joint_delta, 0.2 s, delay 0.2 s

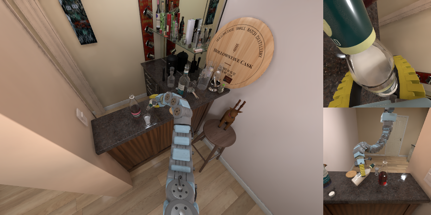R joints 28 18 6 16 48 -28 -133, 845 -269 1152, 74 28 -61, 60 16 79, 58. Torso joints 492. Base. Head -29 49. Camera 288 -38 1759, 58 -32 -75, -48 -88 0

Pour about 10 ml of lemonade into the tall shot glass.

R496483501518496516469490 E500499
